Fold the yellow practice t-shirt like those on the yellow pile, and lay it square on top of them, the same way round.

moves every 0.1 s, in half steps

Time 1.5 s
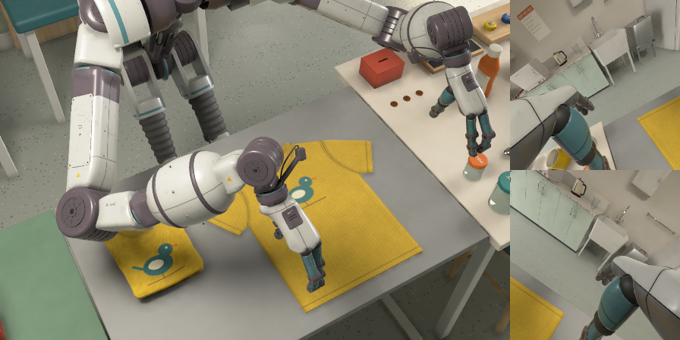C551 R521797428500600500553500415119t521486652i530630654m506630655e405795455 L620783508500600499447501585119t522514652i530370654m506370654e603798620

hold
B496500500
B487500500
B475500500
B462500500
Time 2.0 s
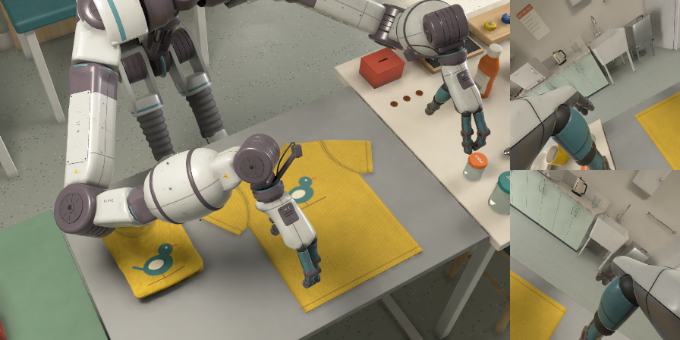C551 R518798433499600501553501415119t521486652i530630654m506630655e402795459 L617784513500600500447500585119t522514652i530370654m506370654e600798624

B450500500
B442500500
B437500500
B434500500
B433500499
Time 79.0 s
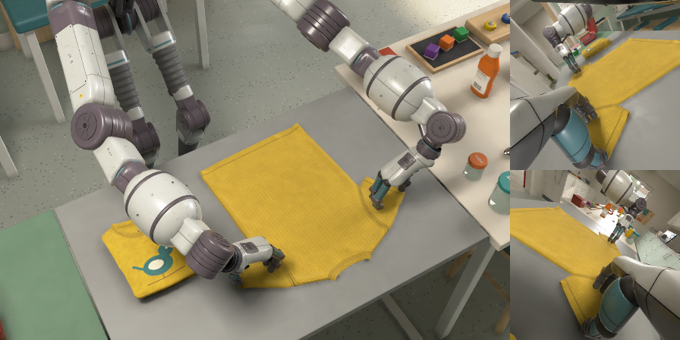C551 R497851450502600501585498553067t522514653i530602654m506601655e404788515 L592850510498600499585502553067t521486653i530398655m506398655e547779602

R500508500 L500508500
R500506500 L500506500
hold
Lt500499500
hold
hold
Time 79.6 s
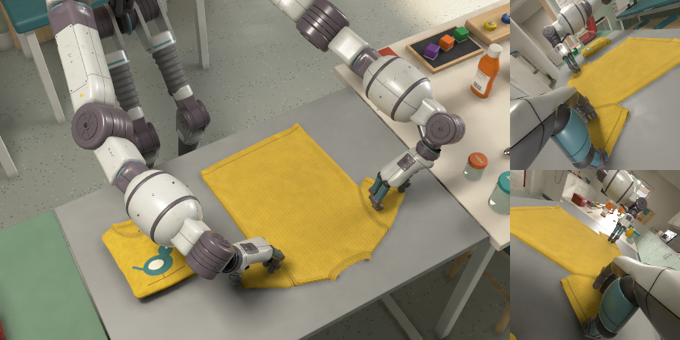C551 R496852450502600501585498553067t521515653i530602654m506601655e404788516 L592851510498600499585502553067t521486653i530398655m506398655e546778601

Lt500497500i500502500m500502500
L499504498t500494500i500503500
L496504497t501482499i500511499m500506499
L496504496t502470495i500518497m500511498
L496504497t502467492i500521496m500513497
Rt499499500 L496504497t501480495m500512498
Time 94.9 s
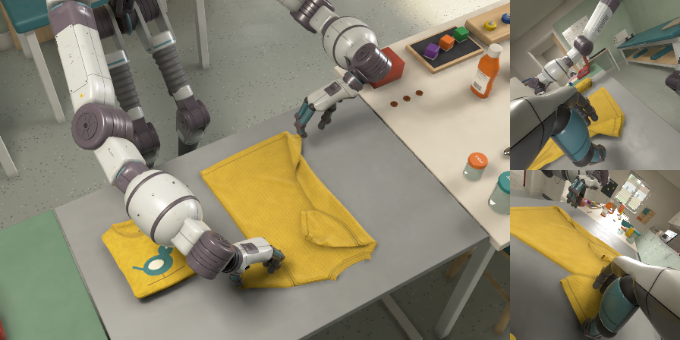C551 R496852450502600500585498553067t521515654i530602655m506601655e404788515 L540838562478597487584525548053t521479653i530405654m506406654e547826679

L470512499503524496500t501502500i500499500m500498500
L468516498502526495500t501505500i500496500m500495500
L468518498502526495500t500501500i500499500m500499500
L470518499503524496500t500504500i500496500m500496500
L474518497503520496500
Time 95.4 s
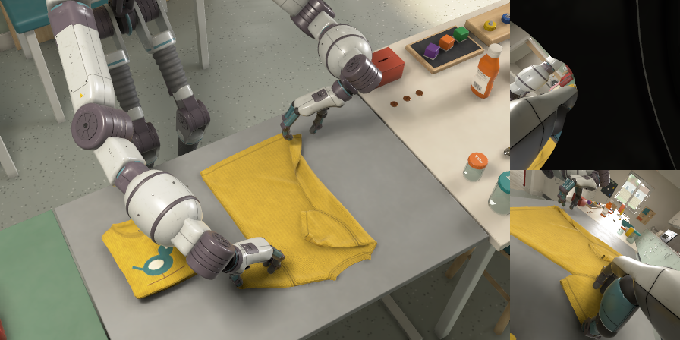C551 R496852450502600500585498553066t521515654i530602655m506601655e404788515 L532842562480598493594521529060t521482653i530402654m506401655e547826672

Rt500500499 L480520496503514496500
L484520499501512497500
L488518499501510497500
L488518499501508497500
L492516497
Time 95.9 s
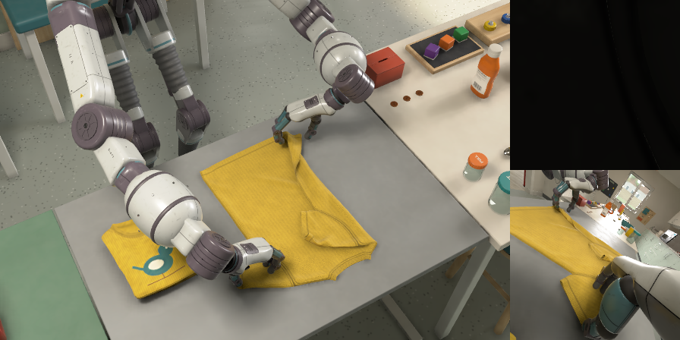C551 R496852450502600501585498553067t521514653i530602655m506601655e404788515 L528847562482598497597518519065t521485653i530400654m506399655e546826669

L495514498500502500500
Rt499500501 L497512499500502500500
L498508501
L500504500
hold
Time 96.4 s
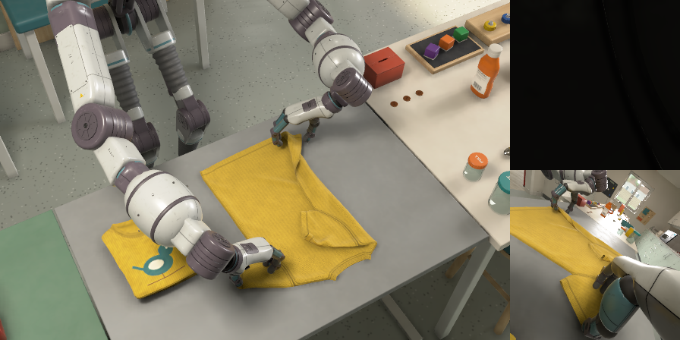C551 R496852450502600501585498553067t521515654i530602655m506601655e404788515 L527849562483598497597517517065t521485653i530400654m506399655e545827669

hold
L497502499500498500500t500499500i500501500m500502500
L496502497500496500500t500497500i500502500
L496502496500494500500t500496500m500501500
L496502496500492500500t501489500i500506500m500502500
L494502496500492500500t501479498i500512499m500506499
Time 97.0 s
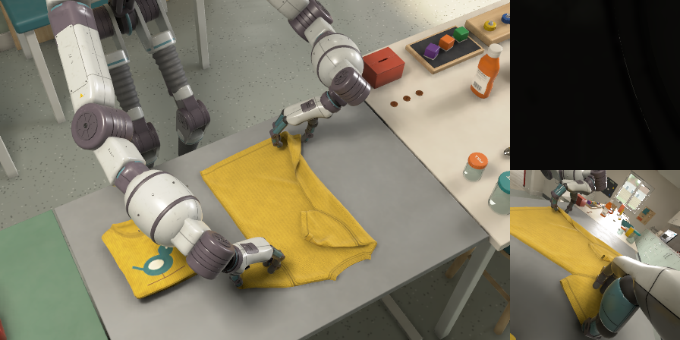C551 R496852450502600501585498553067t521515654i530602655m506601655e404788515 L526850561484599496596517521058t521480653i530403654m506401655e545827670

Rt500500499 L495502498500494500500t501477496i500515498m500508498
L496502497500494500500t501478495i500516497m500511498
L496500497498494501500t499511502i500496501m500499501
L494500496498494501500m500499502
L495500498500494500500t499515503i500493502m500500501
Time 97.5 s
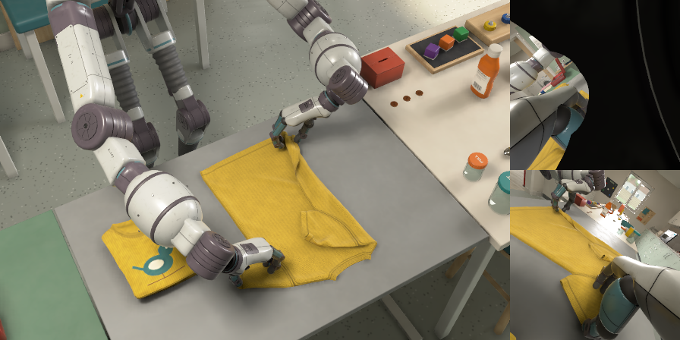C551 R496852450502600501585498553067t521514653i530602655m506601655e404788515 L525850561484599495595517527040t521469653i530411654m506408654e544829671

Rt500500501 L496500497500494500500t500504501
L496500497500492500500t500498500m500501500
L495502498500492500500i500503500m500503500
L495502498500494500500t500493499m500501500
L495500498500494500500t500499500i500501500
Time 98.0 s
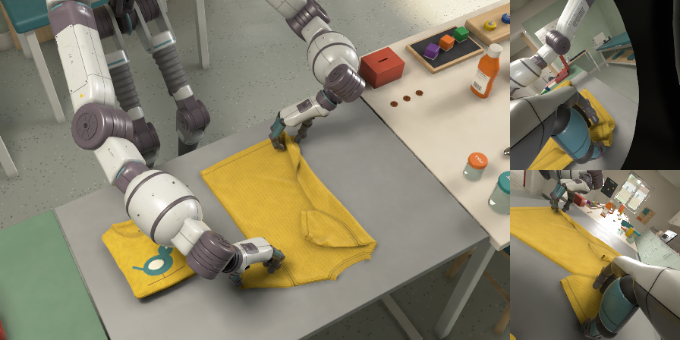C551 R496852450502600501585498553067t521514653i530602655m506601655e404788515 L524850560484599494593517532038t521471653i530413654m506411654e543829673

L495500498500494500500t500497500i500503500m500503500
L495500498500494500500i500504500m500505500
L495500498501494502500
Lt500494499i500504499m500501499
Lt501485497i500509498m500503499
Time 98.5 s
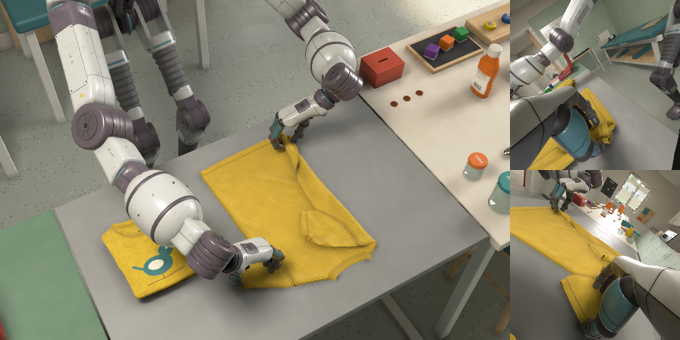C551 R496852450502600501585498553067t521514653i530602655m506601655e404788515 L522850560484598494591517537030t521467653i530417654m506416654e542830674

Lt500502500i500499500m500499500
Lt500498500i500502500m500502500
Lt499508502i500495501m500500501
Lt500504501
Li500497501
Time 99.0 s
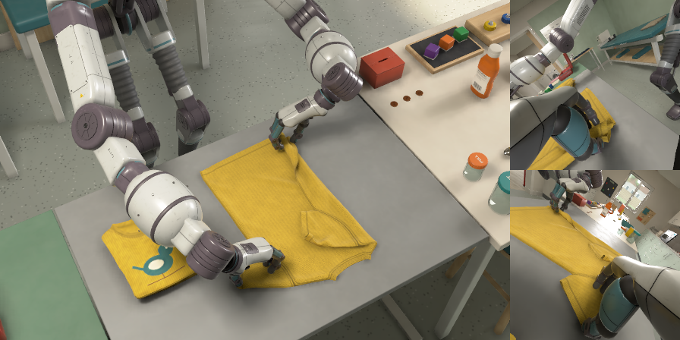C551 R496852450502600501585498553067t521514653i530602655m506601655e404788515 L522850560484598494591517537028t521466653i530418654m506417654e542830674

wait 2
Rt500500499
L496498497t500502500i500498500m500498500
L489494496498498501500
L484492495t500503500i500497500m500497500
L483494493499498503500t500503500i500497500m500497500
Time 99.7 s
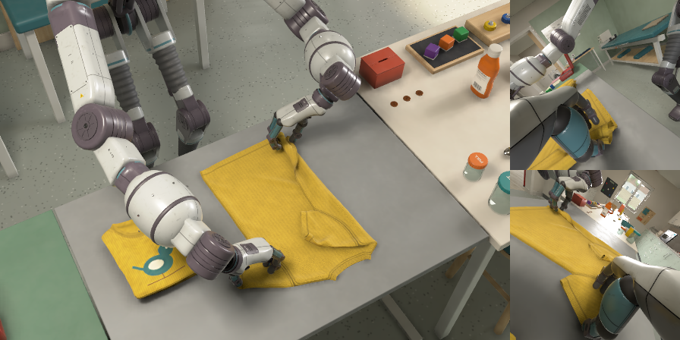C551 R496852450502600501585498553067t521514652i530602655m506601655e404788515 L520849559483598493591518538034t521469653i530415655m506415654e542831674

Rt500501501 L483494493499498503500t500503500
L483494493499496503500t500504500i500497500m500497500
L483494493499496503500
L483494493499498503500t500504500i500496500m500496500
L483494493499498503500t500502500i500498500m500498500
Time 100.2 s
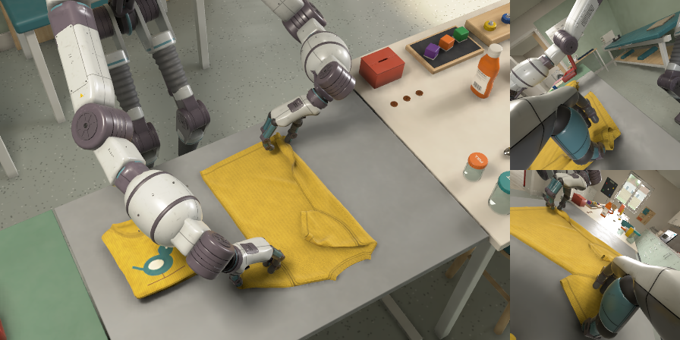C551 R496852450502600501585498553067t521515653i530602655m506601655e404788515 L516847557481598492589520540044t521474653i530410655m506410655e540832673

L483496493499498503500t500504500i500496500m500496500
L483498493497496504500t500502500i500498500m500498500
L482498491t501505500i500495500m500495500
L483498493499498503500t501502500i500498500m500498500
L483498493499498503500t500505500i500496500m500496500
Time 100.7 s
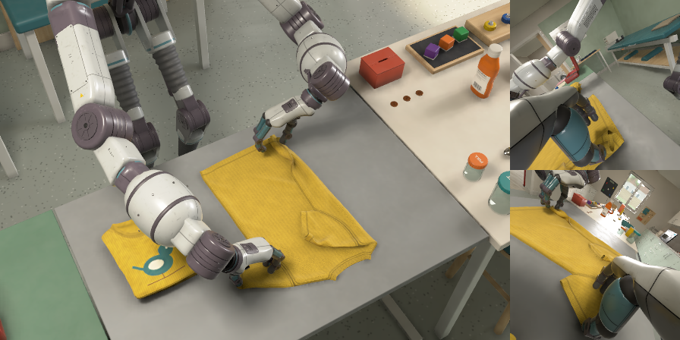C551 R496852450502600501585498553067t521515653i530602654m506601655e404788515 L511846555479597490588523542054t521479653i530405655m506405655e538834672

L483500493499496503500t500502500i500499500m500499500
L482498491t500505500i500496500m500496500
L482498491499498503500t500502500i500498500m500498500
L483498493497498504500t500505500i500495500m500495500
L488500495t500504500i500495500m500495500
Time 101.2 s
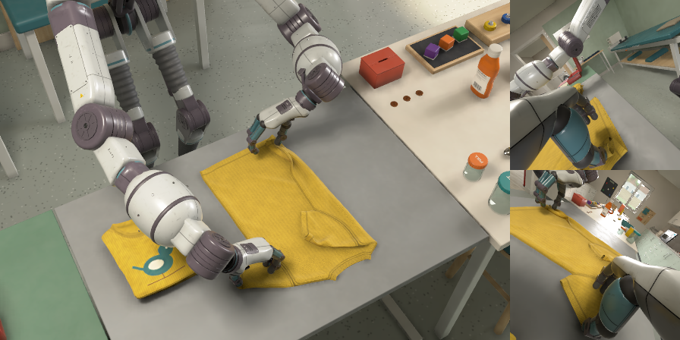C551 R496852450502600501585498553067t521515653i530602655m506601655e404788515 L507845553477597489586525544063t521484653i530401655m506400655e536836671

L494500496
hold
hold
hold
L496502497
L491502496
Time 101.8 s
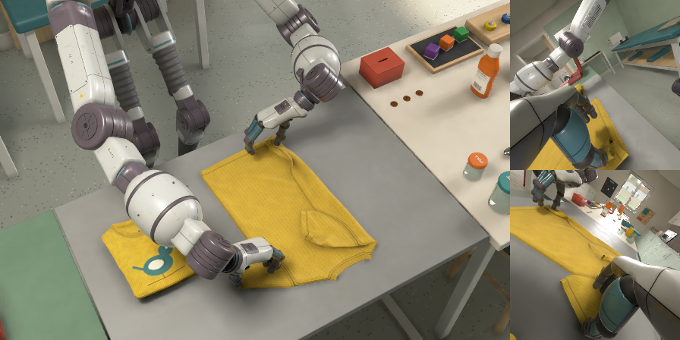C551 R496852450502600501585498553067t521515653i530602655m506601655e404788515 L506845553477597488586526544070t521487653i530397655m506396655e535836671

L483502493
L478502491
L475502490
Rt500500499 L475502490
L475502490
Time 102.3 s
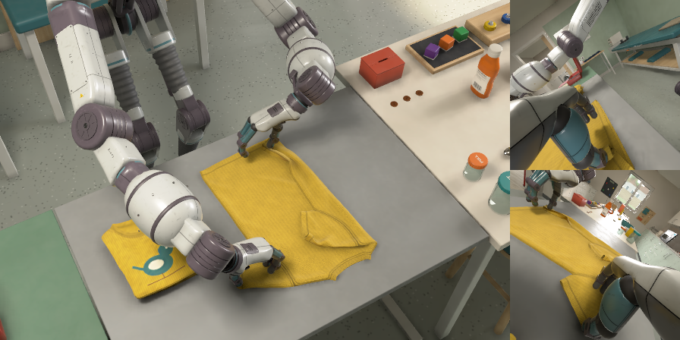C551 R496852450502600501585498553067t521515653i530602655m506601655e404788515 L500846551477597488586526544070t521487653i530397655m506396655e533837669

L475504490500498500500
L476502492e483512493
Rt500500501 L476502492500496500500
L478502491
L478504491500496500500
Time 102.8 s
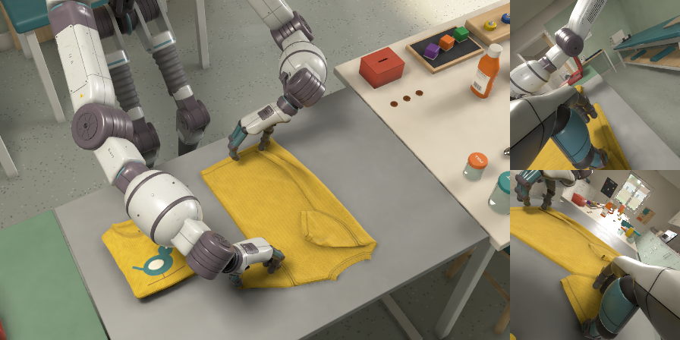C551 R496852450502600501585498553067t521514653i530602655m506601655e404788515 L494847548477597488585526546070t521487653i530397655m506396655e530840667

L485504492
L488502495
hold
hold
hold
hold
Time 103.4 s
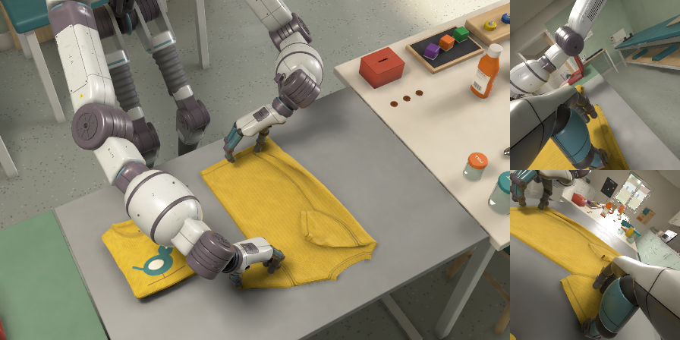C551 R497852450502600501585498553067t521514653i530602655m506601655e404788515 L491847547478597488585526547070t521487653i530397655m506396655e529840666

L504502503
L507502505
L511500508
L513500512
L516500514
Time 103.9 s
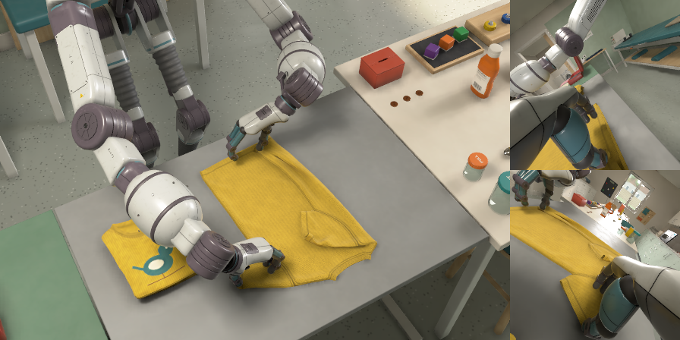C551 R496852450502600501585498553067t521514653i530602655m506601655e404788515 L493847549478597488585526547070t521487653i530397655m506396655e530840668

L519502515
L519502515
L519502515
L519500515
L519500515
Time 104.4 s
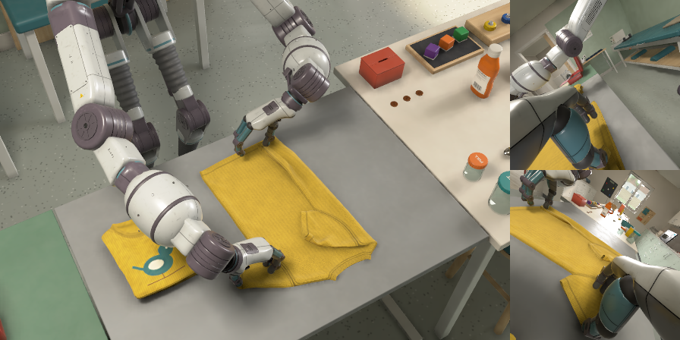C551 R496852450502600501585498553067t521514653i530602654m506601655e404788515 L498847554478597487585526547070t521487653i530397655m506396655e532839673

L517502516
L516502514
L513502512
L508500507
Rt500501500 L504500503t501501500
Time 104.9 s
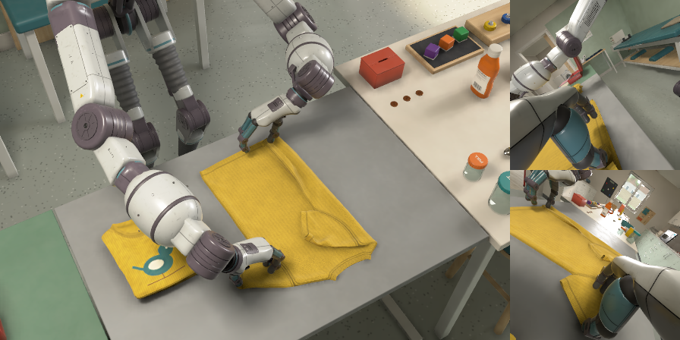C551 R496852450502600501585498553067t521514653i530602654m506601655e404788515 L501847557478597488585526547070t521487653i530397655m506396655e533838677

hold
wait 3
R501504502i500499500 L503500501
R504504503t500510499i500494499m500497499 L505500502
Rt501522498i500486499m500493499 L505502502
R505504502t503533494i500479497m500488498 L504502503
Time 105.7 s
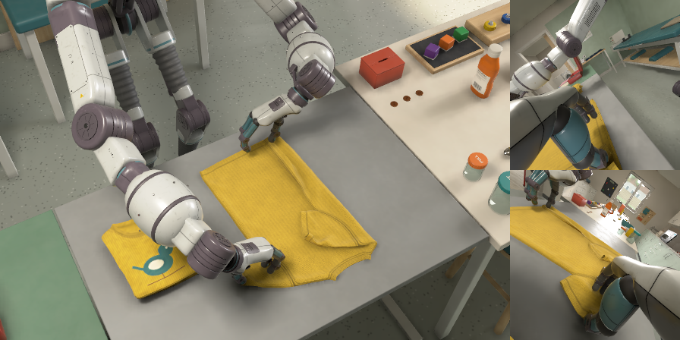C551 R497852450502600501585498553045t522529652i530592654m506596654e404788516 L502847557478597488585526547070t522487653i530397655m506396655e533838677

R505502502t503529493i500481497m500487498 L504500504
R505500502t501517496m500490499 L506500504
R504500503t499500500i500499500m500497500 L506500504
R504500503t498485505i500507503m500502502 Lt499500501
R504500503t498476506i500514504m500506502 L501500502
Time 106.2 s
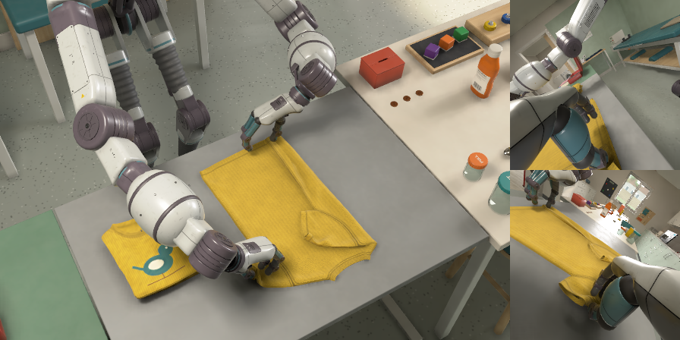C551 R498853451502600501585498553024t522541650i530582653m506587654e405789516 L503847558478597488585526547070t521487654i530397655m506396655e534837678

R504500503t499483504i500508502m500502501
R504502503t499490502i500505501m500501501 Lt500501500
R504502503t500498500i500499500m500498500 Lt500501499
R504502503
Rt500502500i500498500
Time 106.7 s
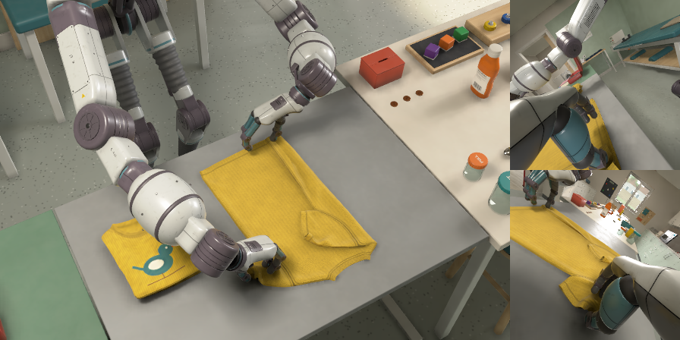C551 R499853452502600501585498553040t521527653i530587655m506588654e405789516 L503847558478597488585526547070t521487653i530397655m506396655e534837678

R504502503t500503500
R505502502t501510499i500495499m500498500
R505502502t502519495i500488497m500494498
R503502501t502522494i500486496m500493498
R503500501t502525491i500483495m500490497
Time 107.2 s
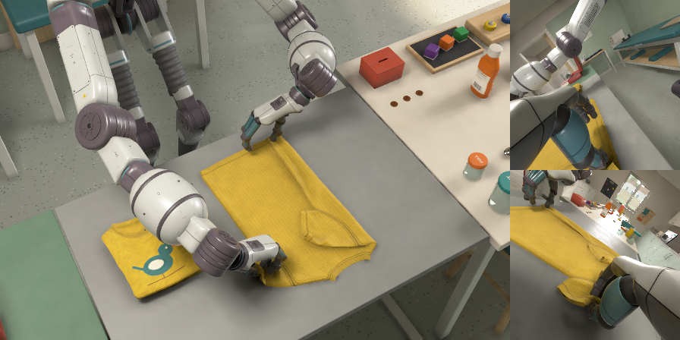C551 R500853452502600501585498553008t523549648i530573651m506581652e406789516 L503847558478597488585526547071t521487653i530397655m506396655e534837678

R503500501t501518494m500492498 Lt501500500
R504500503t501513496i500490498m500493499
R504500503t501513496i499488497m500495500
R504500503i499487496m500496500
R504500503t501512496i499487496m500496500
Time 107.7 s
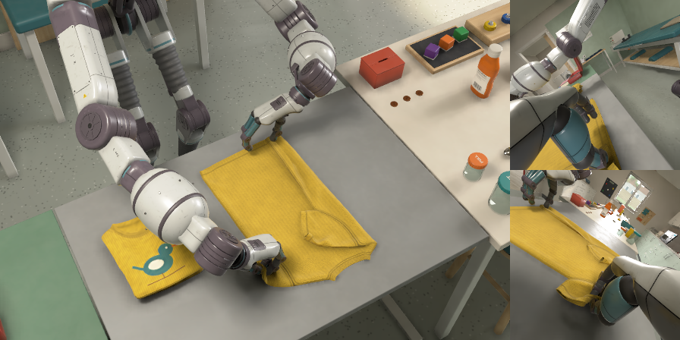C551 R501853453502600501585498553000t523553648i530573653m506572651e406789516 L503847558478597488585526547070t522487653i530397655m506396655e534837678

R504500503t501510497i500488497
R504500503
R504502503t501510497m500498500 Lt500500501
R504502503t501512496i499487496m500497500
R504502503t502514495i499486495m500496499
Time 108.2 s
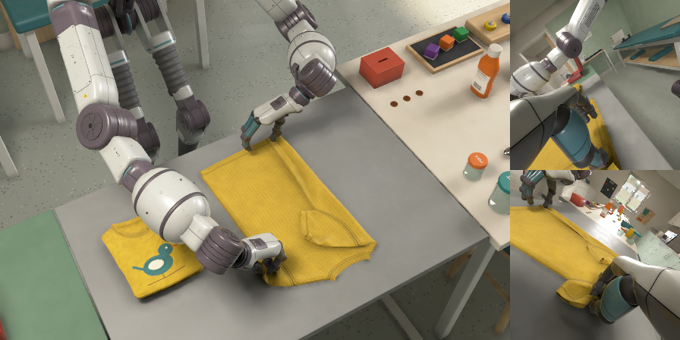C551 R502853453502600501585498553000t522553650i530572654m506570652e407789517 L503847558478597488585526547070t521487654i530397655m506396655e534837678

R505502502t502518493i499483494m500495499
R505502502t503521491i500481492m500494498
Ri500480492 Lt500501499
R504502503t503522491m501494498
R504502503t502522490i498479492m501495498
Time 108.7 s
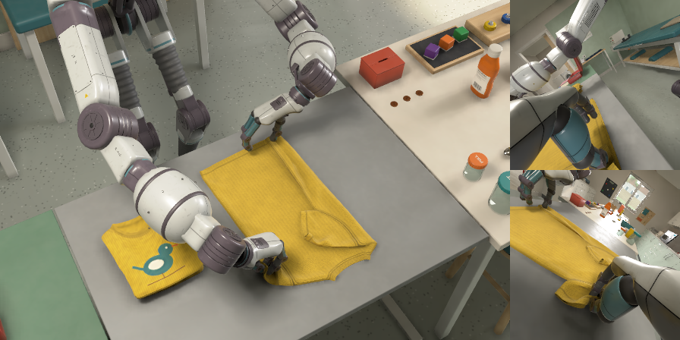C551 R503853454502600501585498553000t523553650i531572654m506567652e407789517 L503847558478597488585525547071t521487653i530397655m506396655e534837678

Rt502523490m501495498
Rm500494497
Ri500478491
Rt503524489m500494497
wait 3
R502498499
R502492499
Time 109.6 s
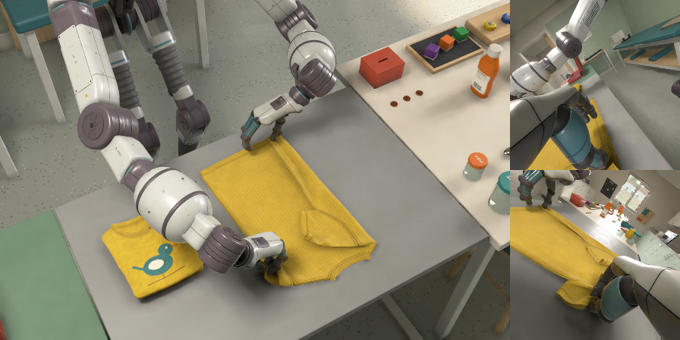C551 R503852454502600501585498553000t521553650i528572655m505567652e408789517 L503847558478597488585526547071t521488653i530397655m506396655e534837678

R503486501 Lt500500501
R504480503
R507474505
R513470507
R519468511e504484494
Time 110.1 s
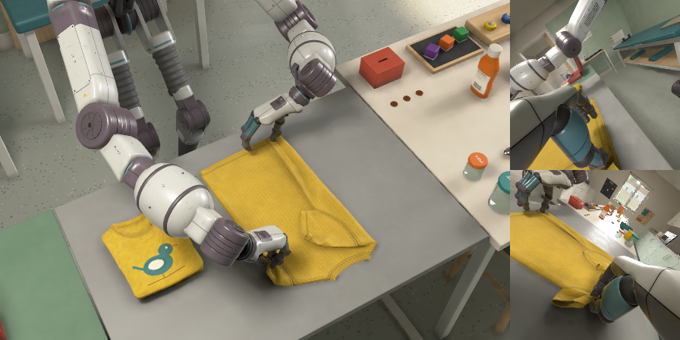C551 R505846455502600501585498553000t521553650i528572655m505567652e407788516 L503847558478597488585526547070t521487654i530397655m506396655e534837678

R525466514 Lt500500499
R531466518
R536470522501498502500
R541472524
R545474527
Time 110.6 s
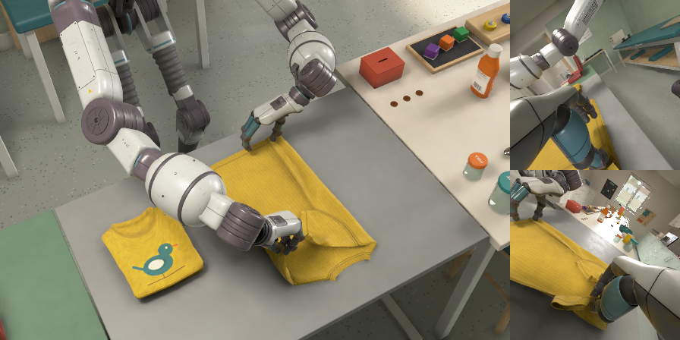C551 R514838461501600501585498553000t521553650i528572655m505567652e411784516 L503847558478597488585525547070t521487653i530397655m506396655e534837678

R547480528
R550482528
R551488530
R549494531498502501500
R551498530
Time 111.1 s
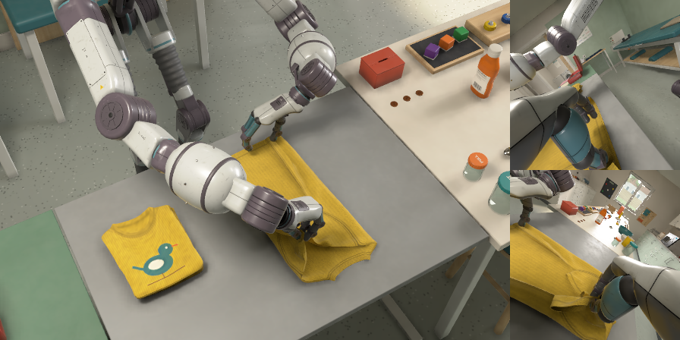C551 R527835469500600500585499553000t521553650i528572655m505567652e419783519 L503847558478597488585525547070t521487653i530397655m506396655e534837678

R550502528
R547508528
R545512527
R540516522
R538520521
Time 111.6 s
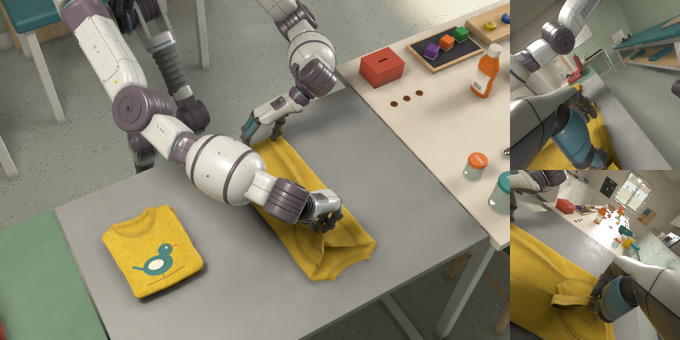C551 R539838475501600500585499553000t521553650i528572655m505567652e429781524 L503847558478597488585525547070t521487653i530397655m506396655e534837678

R529524517498500501500
R523526515
R518524509
R513524507
R507520505
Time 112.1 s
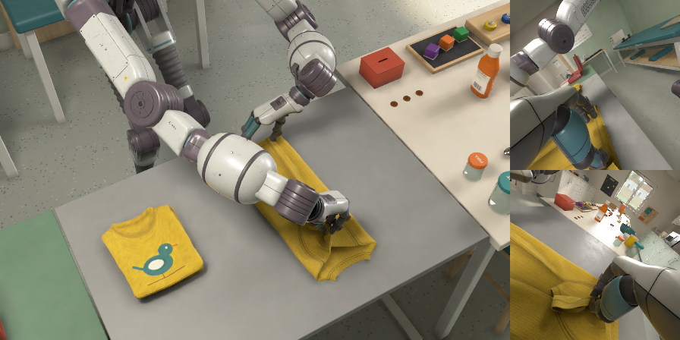C551 R544844478500600500585500553000t521553650i528572655m505567652e436781528 L503847558478597488585525547070t521487653i530397655m506396655e534837678

R504520504
R503516501
R502510499
hold
hold
hold
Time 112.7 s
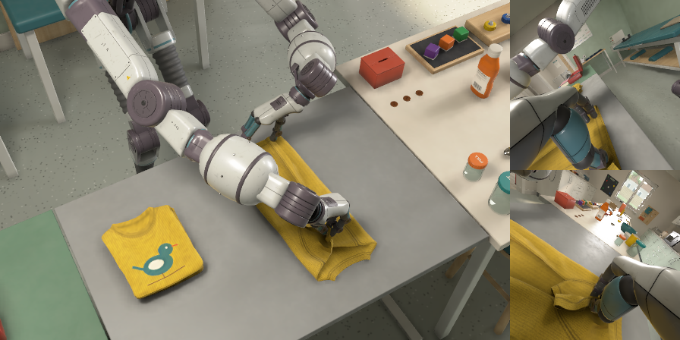C551 R544847479500600500585500553000t521553650i528572655m505567652e437781529 L503847558478597488585526547070t521487653i530397655m506396655e534837678

hold
R503502501t503521491i501480492m501495498
R504502503502504499500t502509497i502488496m501499500
R504500504t500493501i502500499m500507501
R504500503501504497500t499491503i501501500m500505502
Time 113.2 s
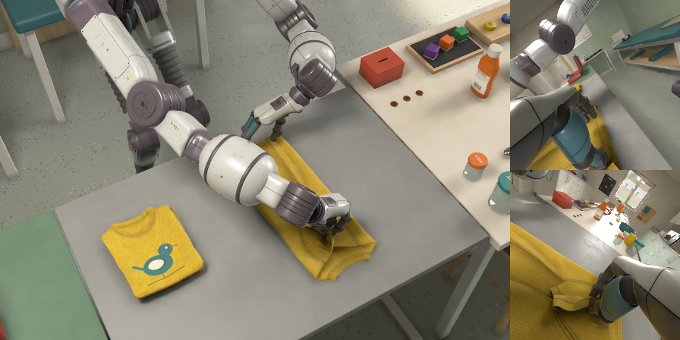C551 R545847479501600500586499551001t522550651i530571654m506570653e437782529 L503847558478597488585526547070t521487653i530397655m506396655e534837678

R505498502503506496500t499487503i500505500m500508502e485508492
R504502503503506496500t500492502i500504501m500503501
R504500503501504497500t500493500i500505500m500505500
R504500503501504497500t500500499i499500500m500500499
R504500503501506497500t500498500i500503500m500503500
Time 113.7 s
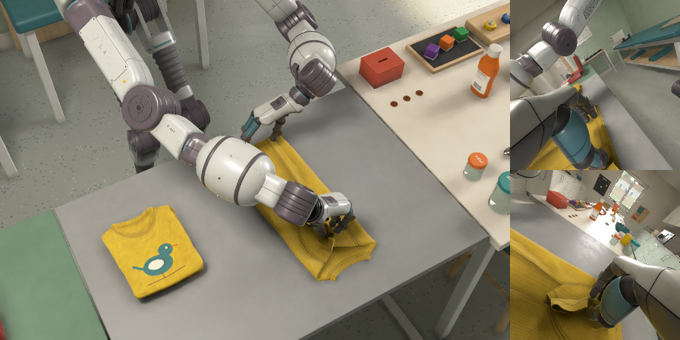C551 R546847480503600502588496547017t521539653i529576655m506576654e434784528 L503847558478597488585526547070t521487653i530397655m506396655e534837678

R506502504503506496500t500499500i500501500m500501500
R505500502503504496500t500495500i500505500m500505500
R506500504501504497500t500499500i500501500m500501500
R504500504501504497500t500496500i500504500m500504500
R504500504501504497500t500499500i500501500m500502500
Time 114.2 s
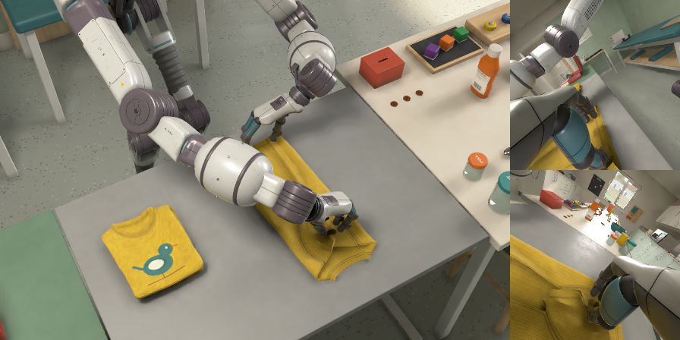C551 R547847481506600503590493543025t521535653i530581655m506581654e432787528 L503847558478597488585526547070t521487653i530397655m506396655e534837678

R504500503501506497500t500495500i500505500m500505500
R504500503501506497500t500499500i500501500m500501500
R504502503501504497500t500496500i500504500m500504500
R506500504501504497500t500494500i500506500m500506500
R515500508501506497500t500490500i500509500m500509500
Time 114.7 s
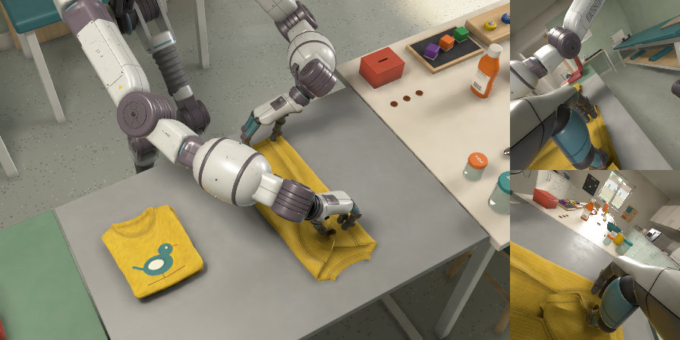C551 R549847482508600503592491539038t521529653i530587655m506588654e430789528 L503847558478597488585526547070t521487653i530397655m506396655e534837678

R527500513500508496500i500507500m500507500
R534500519502512495500
R538500521502514495500
R538500521501514497500
R534500519501514497500
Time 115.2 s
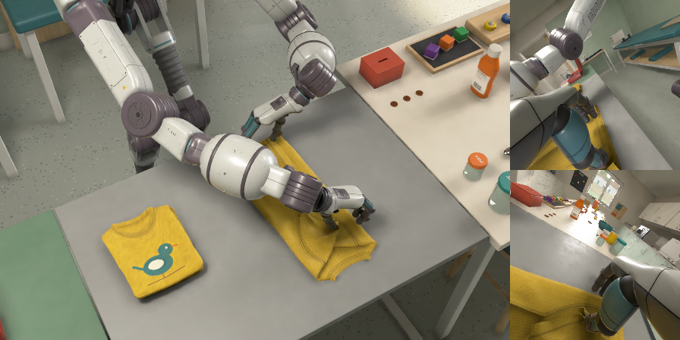C551 R558847487512599504595488528050t521523653i530593655m506593654e432792530 L503847558478597488585525547070t521487653i530397655m506396655e534837678

R530500514501516497500
R523500511501516497500
R520496508499516498500
R516492505499516498500t501499500i500501500m500501500
R513482504499518498500
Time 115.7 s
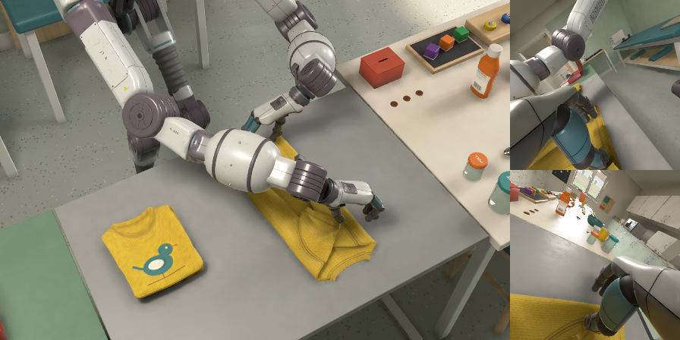C551 R564846489513599502598486514050t521523653i530593655m506594654e432794532 L503847558478597488585526547070t521487653i530397655m506396655e534837678

R511472504499518498500
R506468499500518500500t500499500i500501500e483494488
R504470496500520500500i500501500m500501500
R495470487500522500500t500499500
R487474482501522502500t500499500i500501500m500501500
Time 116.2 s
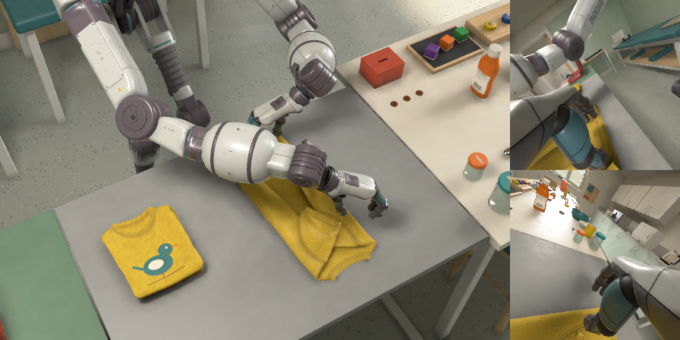C551 R564838487513599499599487496053t521522653i530594655m506595654e428794529 L503847558478597488585526547070t521487653i530397655m506396655e534837678

R478474473499524503500
R473474469500524504500t500498500i500501500m500501500
R466476463500524504500t500499500
R465474462500524504500t500499500i500501500
R461480459501526506500
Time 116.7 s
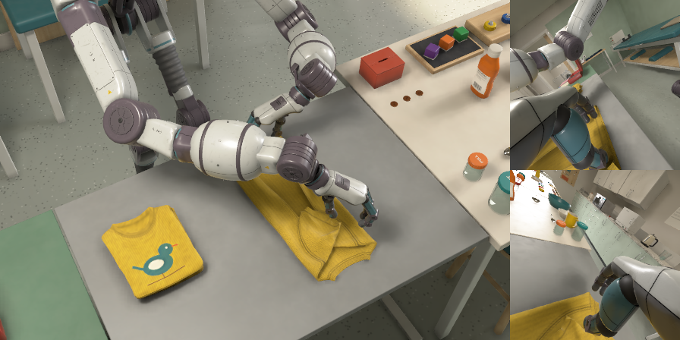C551 R556831478509600497596491474055t521520653i530596655m506596654e421793525 L503847558478597488585526547070t521487653i530397655m506396655e534837678

R462482461503526505500
R461488463503524505500
R463492467503524505500e477492485
R468494471500524504500
R470498472500522504500
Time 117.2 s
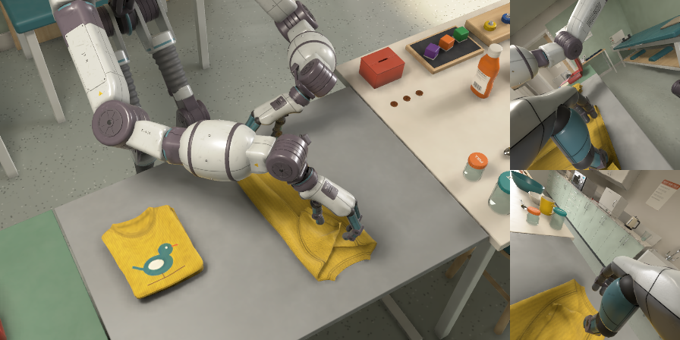C551 R547829469504600497588495453055t521520653i530596655m506596654e415791521 L503847558478597488585526547070t521487653i530397655m506396655e534837678

R472502476502522504500
R472502476502522504500
R472502476502522504500
R471502474502522504500
R472502476502522504500
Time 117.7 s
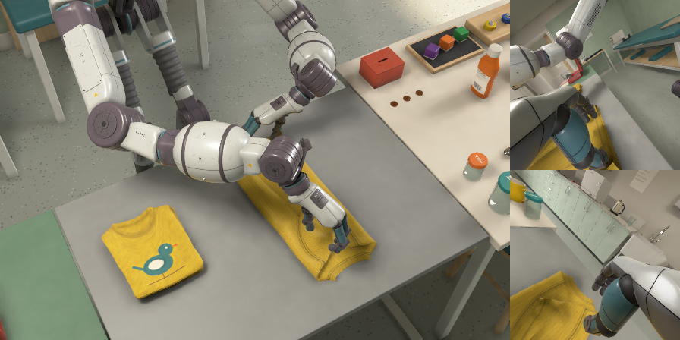C551 R539829463501600499577498436055t521520653i530596655m506596654e412791520 L503847558478597488585526547070t521487653i530397655m506396655e534837678

R473502478502522504500
R475502481502522504500
R476504483501518502500
R481504485501514502500
R484504486501512502500
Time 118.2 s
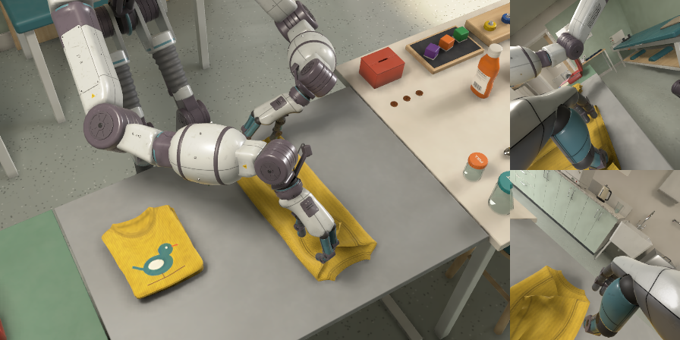C551 R533830458499600501565501424055t521520653i530596655m506596654e410792519 L503847558478597488585526547070t521487653i530397655m506396655e534837678

R488502490501510502500
R491502496501508502500
hold
R499500498
hold
R500500500
hold
